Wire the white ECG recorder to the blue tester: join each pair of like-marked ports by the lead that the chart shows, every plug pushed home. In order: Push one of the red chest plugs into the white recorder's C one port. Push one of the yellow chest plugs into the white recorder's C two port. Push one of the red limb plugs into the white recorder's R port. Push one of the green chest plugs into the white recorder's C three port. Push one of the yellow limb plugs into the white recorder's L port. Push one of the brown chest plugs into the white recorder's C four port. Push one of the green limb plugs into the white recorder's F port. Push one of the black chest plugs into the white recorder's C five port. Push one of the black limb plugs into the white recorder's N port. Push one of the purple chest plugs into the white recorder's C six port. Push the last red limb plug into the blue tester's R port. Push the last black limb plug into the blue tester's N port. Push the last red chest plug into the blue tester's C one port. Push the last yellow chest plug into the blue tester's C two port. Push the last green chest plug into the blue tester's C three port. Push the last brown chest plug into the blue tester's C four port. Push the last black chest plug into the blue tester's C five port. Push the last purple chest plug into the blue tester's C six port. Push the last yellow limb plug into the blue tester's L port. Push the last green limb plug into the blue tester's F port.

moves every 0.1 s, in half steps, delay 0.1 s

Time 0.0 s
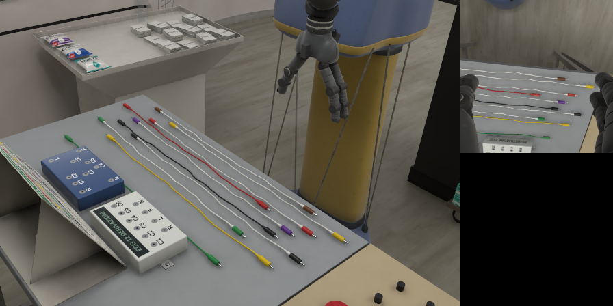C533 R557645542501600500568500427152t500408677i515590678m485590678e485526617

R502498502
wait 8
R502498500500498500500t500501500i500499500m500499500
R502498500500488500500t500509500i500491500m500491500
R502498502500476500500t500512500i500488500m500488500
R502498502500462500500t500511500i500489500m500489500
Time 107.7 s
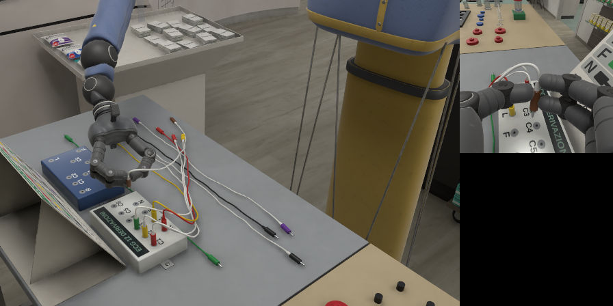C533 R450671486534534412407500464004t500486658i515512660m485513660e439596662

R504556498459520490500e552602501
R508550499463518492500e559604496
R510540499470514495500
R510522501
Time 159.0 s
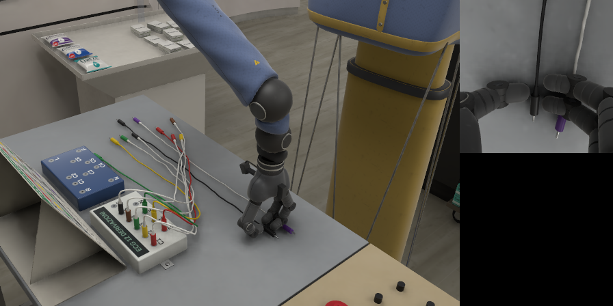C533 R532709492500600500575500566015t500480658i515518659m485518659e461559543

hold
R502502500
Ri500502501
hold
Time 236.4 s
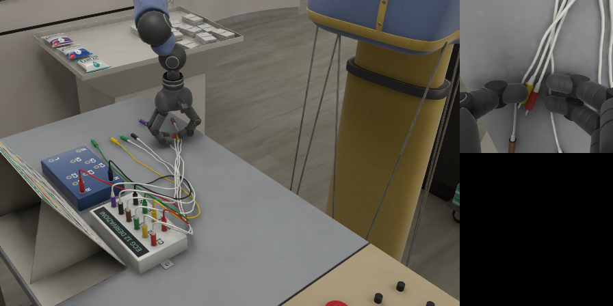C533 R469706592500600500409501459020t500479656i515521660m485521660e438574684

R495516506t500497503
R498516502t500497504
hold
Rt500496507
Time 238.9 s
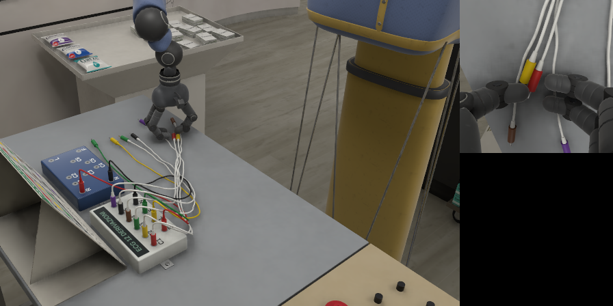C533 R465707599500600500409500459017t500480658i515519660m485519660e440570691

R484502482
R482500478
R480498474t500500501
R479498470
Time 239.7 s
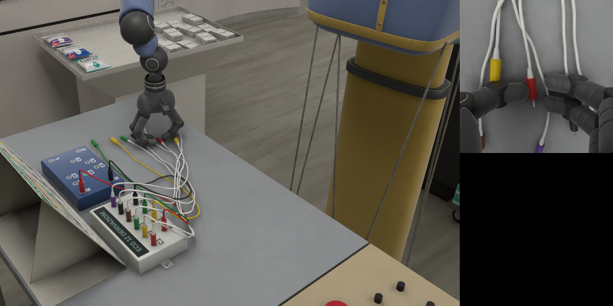C533 R455707589500600500409500459018t500479659i515519660m485519660e437572684

R502430498e497466512
R502440500
R502464500
hold
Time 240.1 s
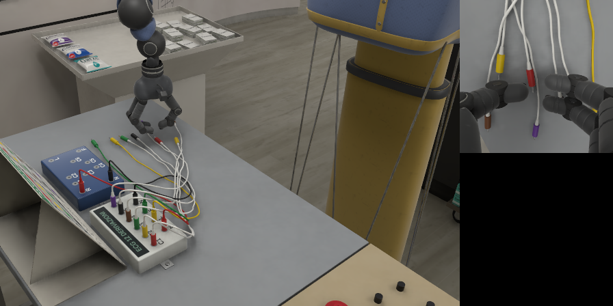C533 R455694589500600500409500459018t500479658i515519660m485519660e437566686

hold
hold
R507484507500488500500m500499500
R511472513500476500500t500501500i500499500
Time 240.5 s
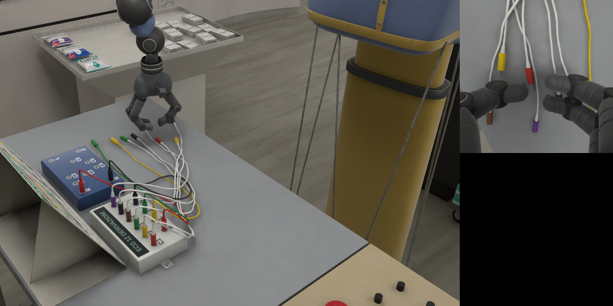C533 R455694589500600500409500458018t500479658i515519660m485519660e437566687

R511468515500474500500
R511476511500478500500
R507486507500488500500
hold
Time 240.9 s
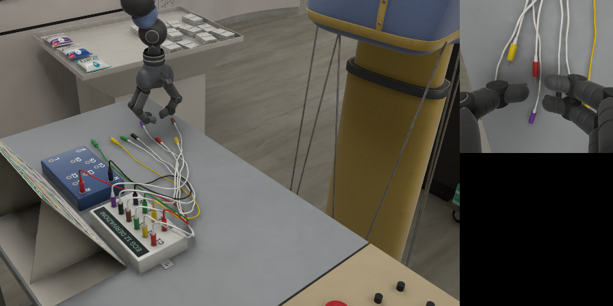C533 R456688592500600500418500443016t500480658i515518660m485519660e438563690

hold
hold
R504526496
R507556493
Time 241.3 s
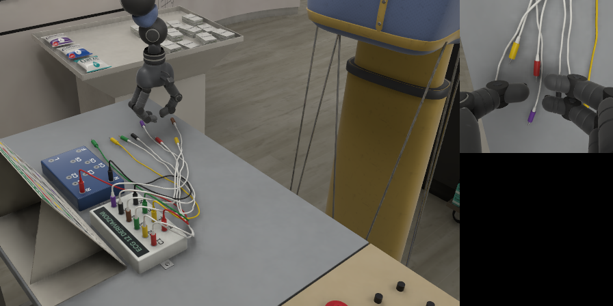C533 R456689592500600500418500443016t500480658i515518660m485519660e438564689

R507576493
R507576491
R514556485
R518530484e496516478
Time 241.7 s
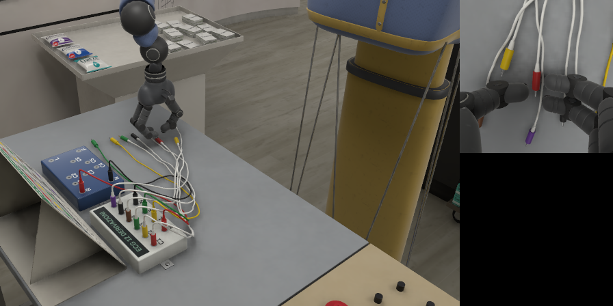C533 R457705590501600500418501443016t500480658i515518660m485518660e437572684

R521508492e497502490
R522500502e502502502
R516506506
R510512505
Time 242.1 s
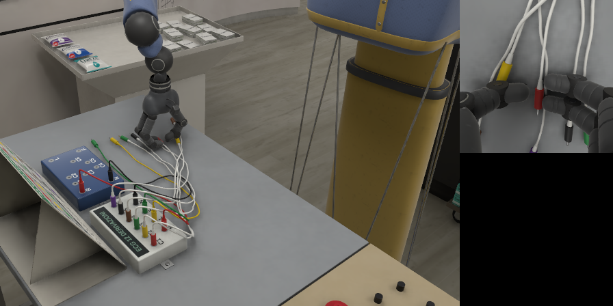C533 R461707588500600500418500443016t500480658i515518660m485518660e437573682

R506510503t500500501
R504510500
R504510500500500502500
Rt500499502i500501500
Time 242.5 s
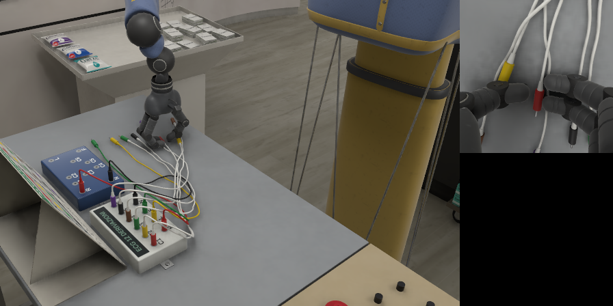C533 R461708589501600500418501442015t500480658i515518660m485518660e437573682

Ri500501501
hold
Rt500504501i500497501m500496500
Rt500505501i500496501
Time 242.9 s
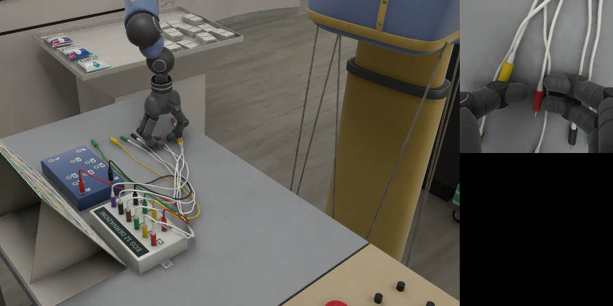C533 R461708589501600500418501442015t500480658i515518659m485518660e437573682

Rm500496501
R504508500t500504500i500496500m500496500
Rt500504500i500501501m500496501
Rt500499500
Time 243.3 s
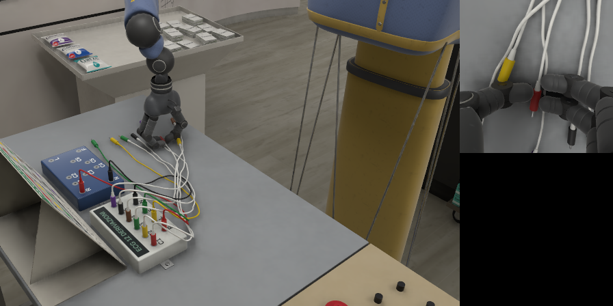C533 R461708588500600500418500443006t500485659i515514659m485514659e437573682

Rt500502498i500499500m500499500
Ri500498500
R508504503m500499500
R506492503
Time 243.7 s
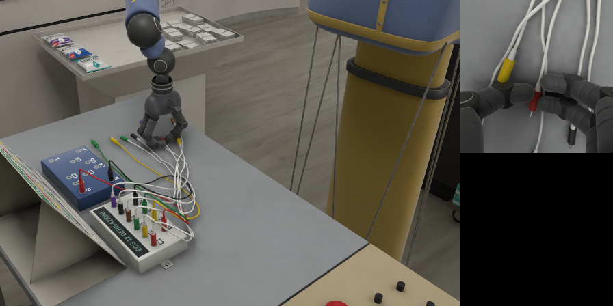C533 R461708588500600500418500443005t500486658i515514658m485513658e437574682

R506478503
R504466500
R502460500i500498500m500498500
R502460498t500503499m500498499
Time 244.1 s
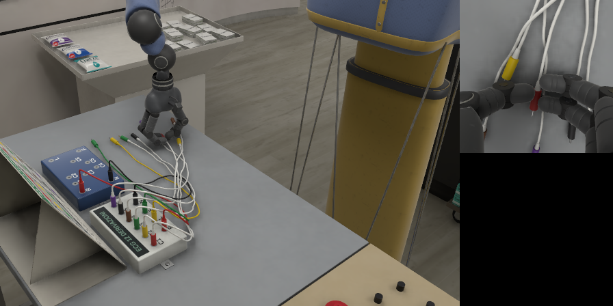C533 R462704589500600500418500443004t500487657i515513659m485513659e437571684

R504462500m500497499
R502476500t500504498i500497499
R502490500t500505498m500496499
Ri500496498m500495498
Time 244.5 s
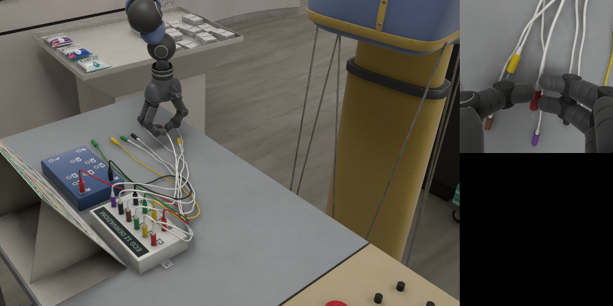C533 R461698589500600500418500443003t500487658i515512659m485513660e437569685

Rt500506497
Ri500495498m500494497
Rt500507496
Rm500493497
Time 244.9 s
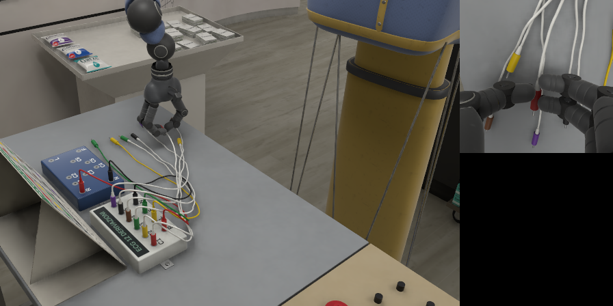C533 R461698589500600500418500443002t500487658i515511659m485513660e437569684

R504492498
R507468495t500508495i500494497m500492496
R504440484498500498500
R480424458487504491500
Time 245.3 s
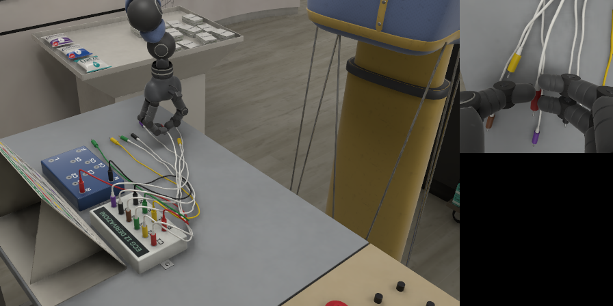C533 R462694588500600500418500442002t500487658i515511659m485513660e437567685

R453424429475510484500t500510495i500493497m500491496e505456535
R428432411466514477500
R417442401458514474500t500511494i500492496m500490495
R412452397454516473500
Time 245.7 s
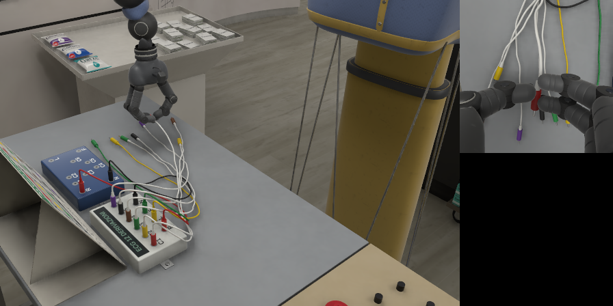C533 R451679572512597481414501449001t500488659i515511660m485513660e438561691

R410456395450518475500t500512492i500491494m500489494
R412464391446520477500e508504517
R412472391442522476500
R413480387438524478500t500513491i500490494m500487493
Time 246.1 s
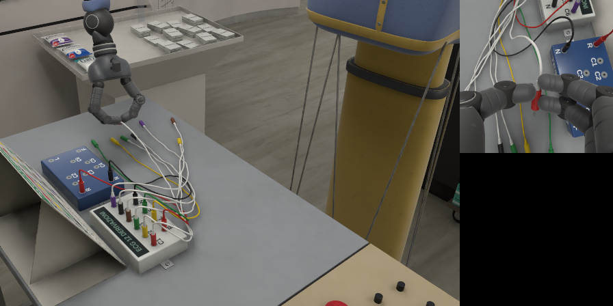C533 R432671549524582447408501460001t500488659i515511660m485513660e439562692

R416492389436528480500
R429506405435528484500
R441518422437526486500t500514491i500489494m500486493
R461534448441522490500e519598470
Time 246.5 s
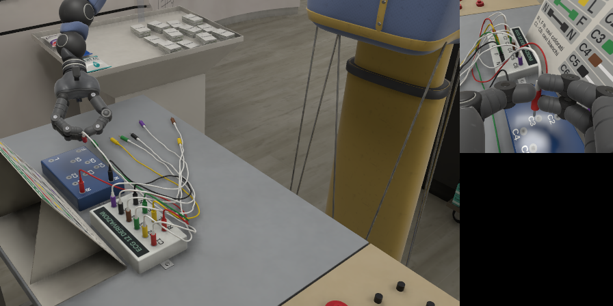C533 R415670526522548415403501476001t500488658i515511660m485513660e440577688

R482548476446520493500t500515490i500488493m500486492e527602472
R497556494452518495500
R506556503460514496500t500516489i500487492m500485491
R506548503466512497500
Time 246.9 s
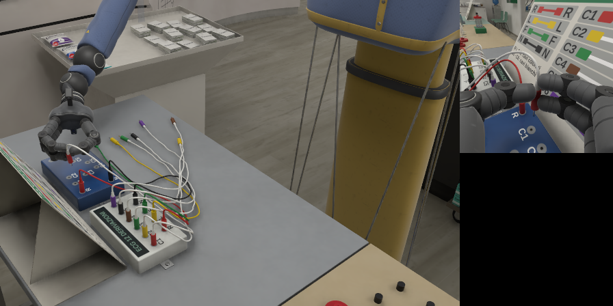C533 R411678520513515402401500487001t500488659i515510660m485512661e446597682

R504528502t500517488i500486492m500484491
hold
R502498500496504500500
hold
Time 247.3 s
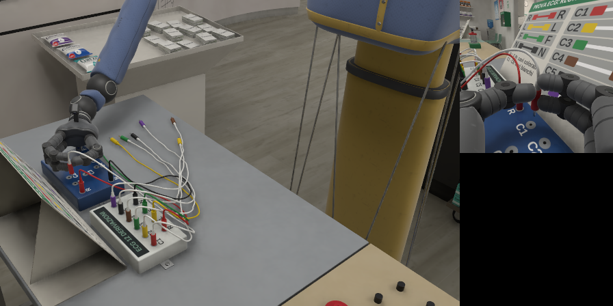C533 R411683521509504401400500491001t500488659i515510660m485512661e450605681

hold
hold
R505508507500500502500
R509516511
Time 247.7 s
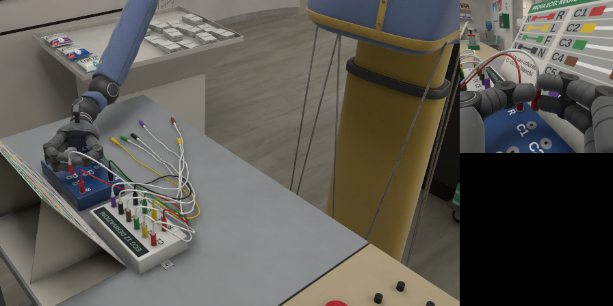C533 R411683521509503400400500491001t500488659i515510660m485512661e450606681

R508516505
R504508496
R503506492
R503506492
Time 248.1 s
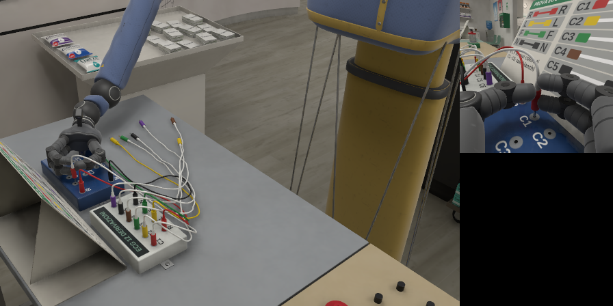C533 R412687521509503400400500491001t500488659i515510660m485513661e451608680

R503506494
R504504500t500518487m500483490
R503506506500500502500
R503506508
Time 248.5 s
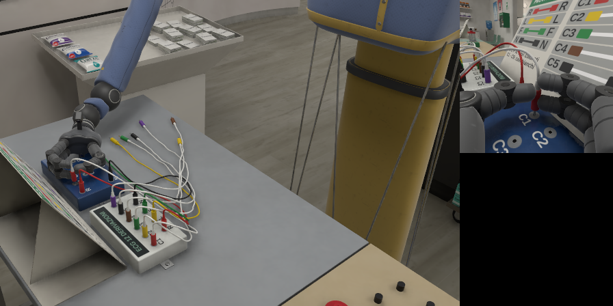C533 R412688521509503400400500491001t500488659i515510660m485513661e452609679

R503504508502500502500
R503502506
hold
R504500504
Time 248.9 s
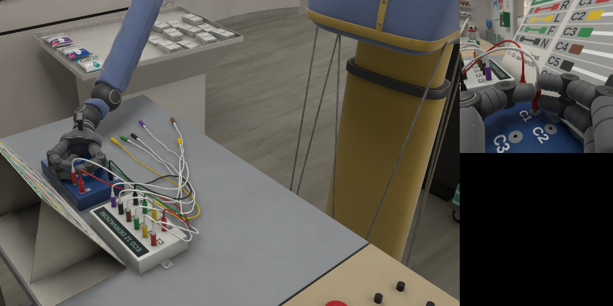C533 R412689521509503400400498491001t500488659i515510660m485512661e452609679

hold
R504506504
R504512504e499508488
R504516504
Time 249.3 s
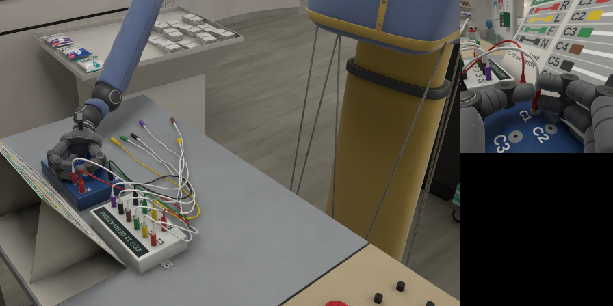C533 R412690521509503400400498491001t500488659i515510660m485512661e452610678

R502520504
R504520504
R504516504
hold
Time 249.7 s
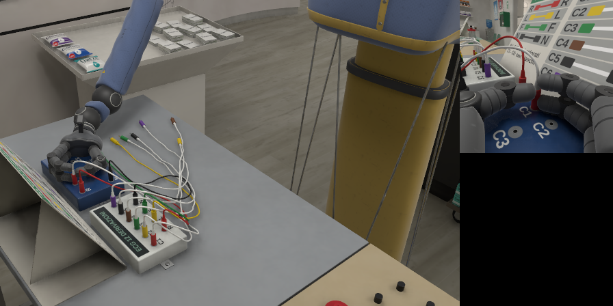C533 R412691521509503400400498491001t500488659i515510660m485512661e452610677

hold
R503508506
R503502506
R504500504
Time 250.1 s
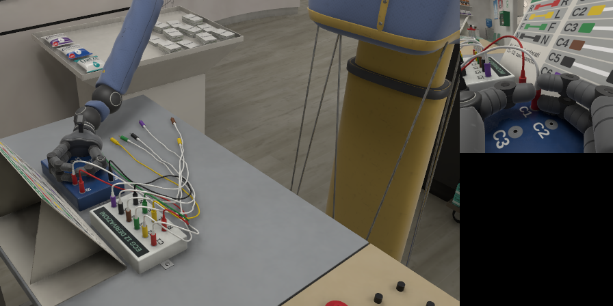C533 R412691521509503400400498491001t500488659i515510660m485512661e452610678

hold
hold
Rt500517488i500488492m500485491
Rt500506494i500496496m500494495
Rt500495498i500507499m500504498
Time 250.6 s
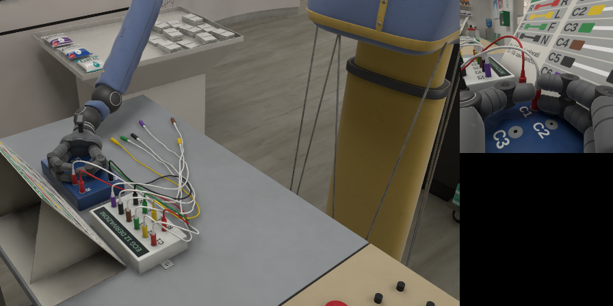C533 R412691521509503400400498491001t500488659i515510660m485512661e452610678

Rt500490500i500510500m500508499
Rt500489501i500511501m500509500
Rt500493501i500507501m500506501
R502498502498500500500t500498500i500502500
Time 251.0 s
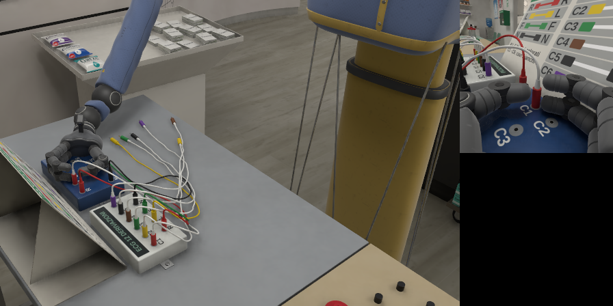C533 R412691522509504400400498491019t500478659i515520660m485520660e451609678

hold
R503496506
R502494516
R500490522
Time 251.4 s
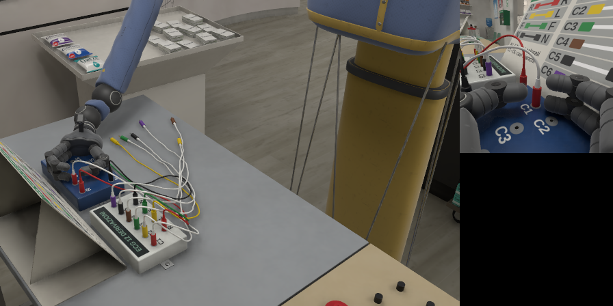C533 R412691523509504400400498491020t500478659i515521660m485521660e452609680

R500490524
R502492518
R503494508
hold
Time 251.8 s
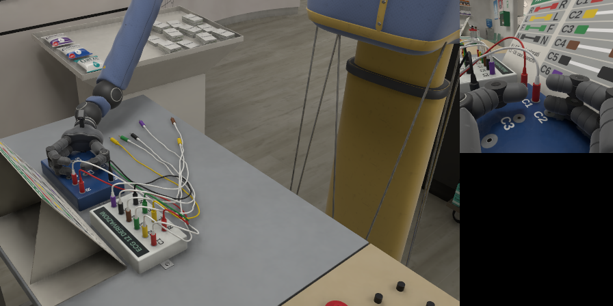C533 R412690527509503400400499491020t500478659i515521660m485521660e452608682

hold
hold
R501472506508500501500t500499500i500501500
R501444514518500502500
R498412524528500505500e464384555
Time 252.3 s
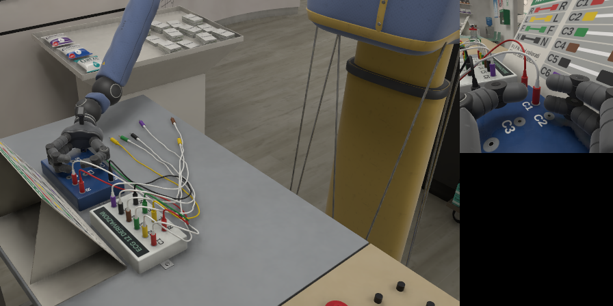C533 R411685528508509401400499491021t500477658i515521660m485521660e450601686

R503398528536498504500e466364561
R512400537544494504500e474358562
R526414545550488507500
R541438552555482509500
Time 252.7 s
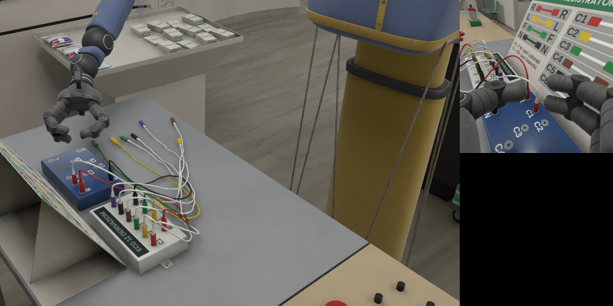C533 R414667535510537408401498488022t500477658i515522660m485521660e445572699

R557464556561476510500
R567484559563472512500
R572488561565470514500
R578494564567470519500
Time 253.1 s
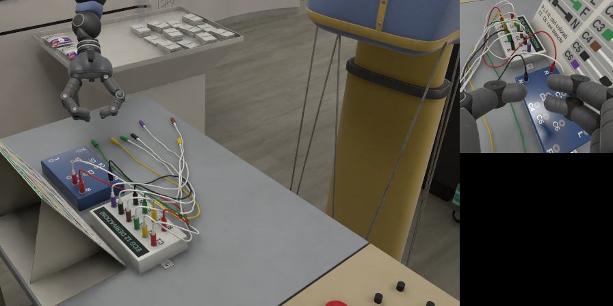C533 R425664547518569430404498473022t500477658i515522660m485521660e444561703

R589500573566470523500e471490445
R598510582566472525500e470498439
R602522588558480524500e475506445
R604536589546486521500e482514454
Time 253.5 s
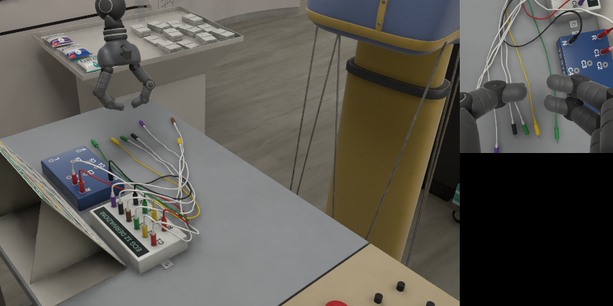C533 R446667566512596473411499454022t500477658i515522660m485521660e439558694

R602546588536492518500
R600552586531496513500
R595558580525500511500
R580558568521500510500
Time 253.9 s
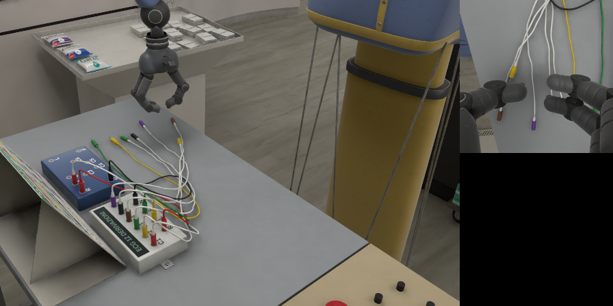C533 R466678585502600494413499452022t500477658i515522660m485521660e437563689

R552558541
R521552514
R506530503504500500500
R504508500
